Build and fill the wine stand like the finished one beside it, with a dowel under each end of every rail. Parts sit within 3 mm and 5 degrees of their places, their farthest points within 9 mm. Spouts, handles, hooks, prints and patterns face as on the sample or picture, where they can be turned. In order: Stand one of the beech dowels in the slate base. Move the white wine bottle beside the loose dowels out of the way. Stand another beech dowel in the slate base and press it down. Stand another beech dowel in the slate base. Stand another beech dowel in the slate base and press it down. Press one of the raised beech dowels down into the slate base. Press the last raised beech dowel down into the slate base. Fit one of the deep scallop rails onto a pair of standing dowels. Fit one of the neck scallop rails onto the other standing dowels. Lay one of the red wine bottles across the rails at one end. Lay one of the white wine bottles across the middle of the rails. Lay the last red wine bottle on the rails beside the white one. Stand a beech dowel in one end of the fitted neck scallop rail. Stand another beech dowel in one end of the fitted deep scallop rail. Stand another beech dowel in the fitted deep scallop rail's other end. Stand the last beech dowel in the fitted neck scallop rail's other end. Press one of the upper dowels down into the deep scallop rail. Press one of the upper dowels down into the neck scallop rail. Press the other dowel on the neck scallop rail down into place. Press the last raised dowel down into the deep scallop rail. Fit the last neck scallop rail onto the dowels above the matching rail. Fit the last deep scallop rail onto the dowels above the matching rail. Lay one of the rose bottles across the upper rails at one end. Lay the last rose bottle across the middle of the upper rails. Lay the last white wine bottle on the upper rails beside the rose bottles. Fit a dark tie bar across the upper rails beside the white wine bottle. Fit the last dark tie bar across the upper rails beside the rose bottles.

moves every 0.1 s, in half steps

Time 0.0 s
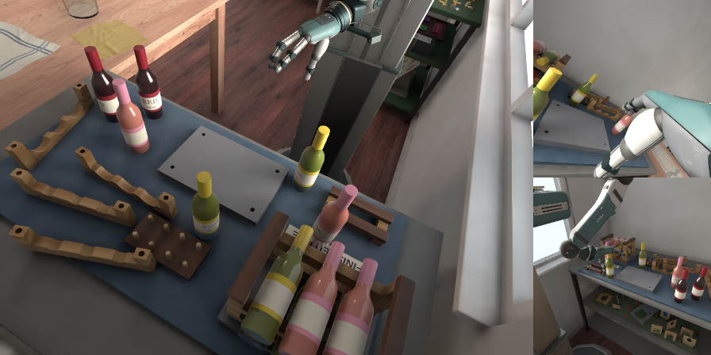C554 R529602396464588470426453451096t515488623i521606624m504606625e516506392

hold
R497496497
R494490495
R490480490
R484474488
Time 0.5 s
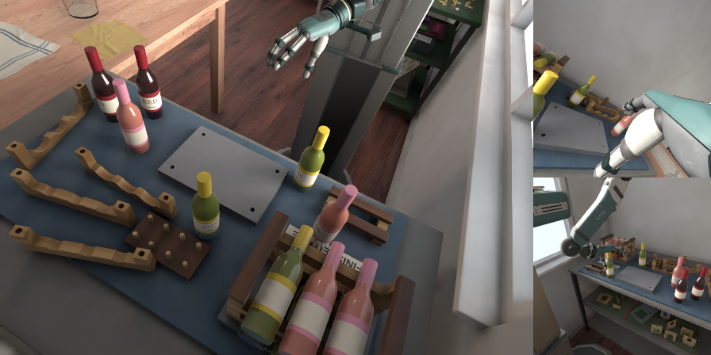C554 R527600395464588470426453451096t515488623i521606624m504606625e516503392

R484474488
R487480491
R493488493
hold
hold
hold
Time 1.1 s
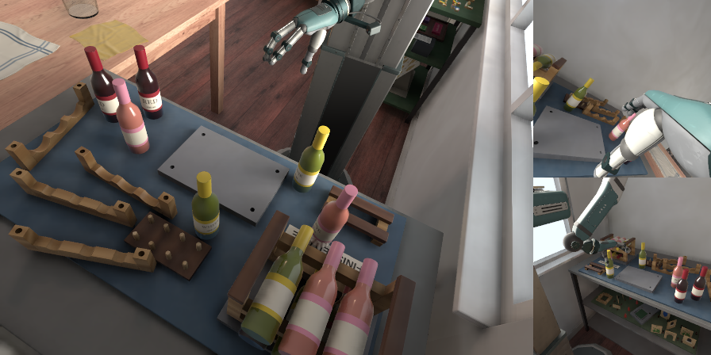C554 R525596393464588470426454451096t515488623i521606624m504606625e515496391

B505500494
B517500479
B530499461
R496502493 B538498451
B536499455
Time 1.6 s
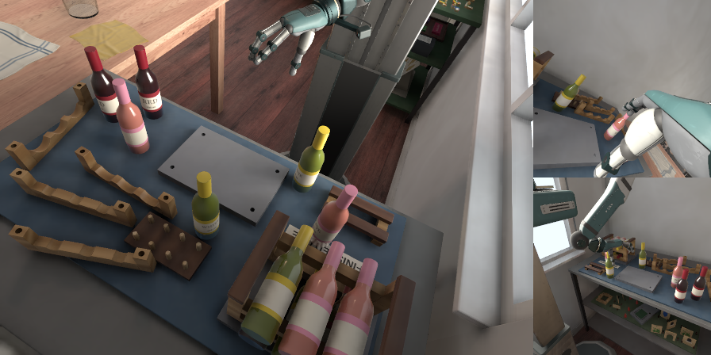C554 R516596390461588474422453458096t515488623i521606624m504606625e506497389

B524499472
hold
hold
hold
hold
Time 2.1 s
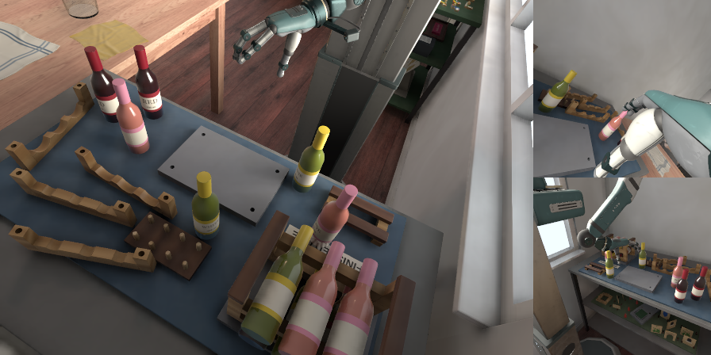C554 R510596389460588475420453462096t515488623i521606624m504606625e500496388

hold
hold
hold
hold
hold
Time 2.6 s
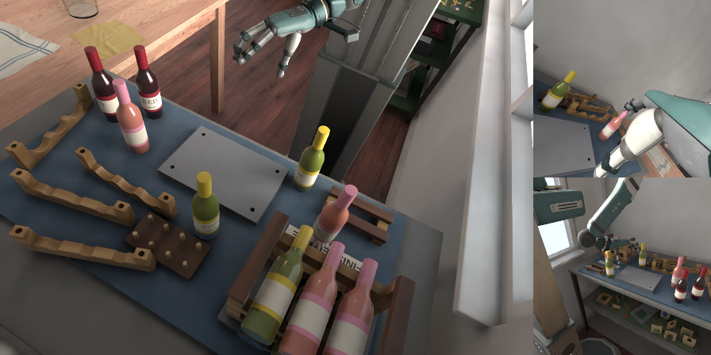C554 R510596388460588475420453462096t515488623i521606624m504606625e500496388

hold
R500506500e500508500
R501520501e500520500
R500536500e500536500
R499550499e500548500
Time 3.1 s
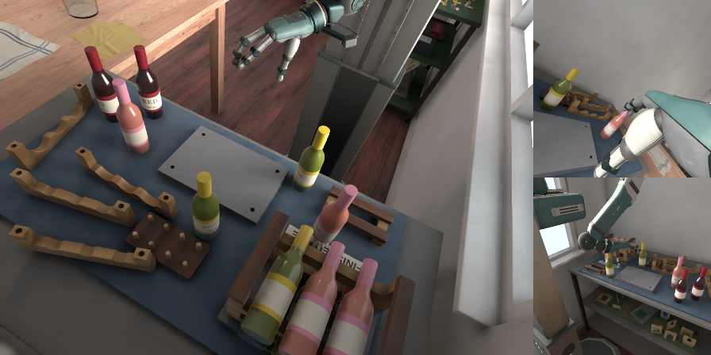C554 R510600388460588475420453462096t515488623i521606624m504606625e500500388

R500560500e500558500
R500556500e500556500
R500550500e500550500
R500546500e500546500
R500544500e500544500
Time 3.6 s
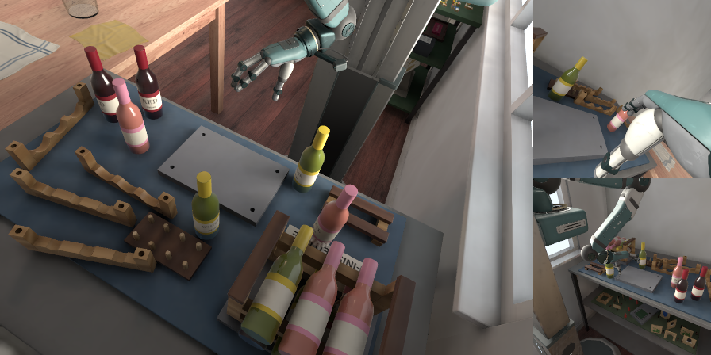C554 R510614388460588475420453462096t515488623i521606624m504606625e500514388

R500540500e500542500
R500542500e500542500
R500538500e500538500
R500526500e500528497
hold
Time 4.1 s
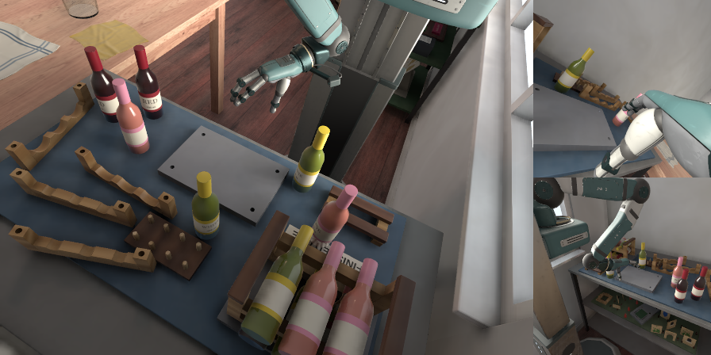C554 R510624388460588475420453462096t515488623i521606624m504606625e500524388

hold
hold
hold
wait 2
Ri499500500m500490500
Ri497500500m500466493
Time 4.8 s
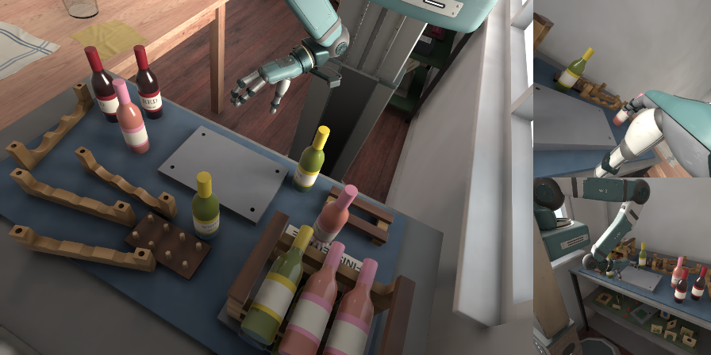C554 R510624388460588475420453462096t515488623i521606624m504604625e500524388

Ri495500500m501445471
Ri495500500m502450457
Rm502472461
hold
Rm500498492
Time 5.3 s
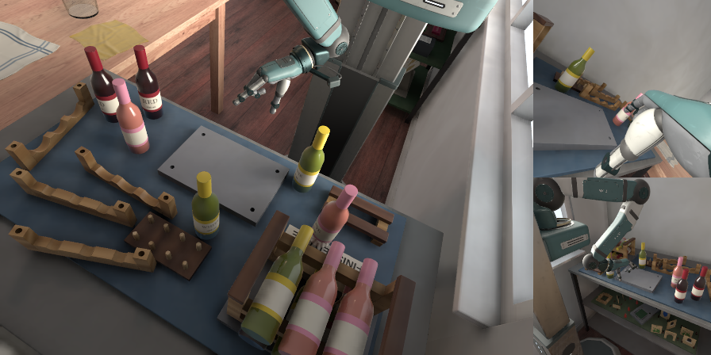C554 R510624388460588475420453462072t515488623i515605624m506544580e500524388

Rm500500494
Rm500500496
R498500496t500509502i500485502
R492500485501496499500t500512502i500483502
R482502469503494497500t500512501i500485501
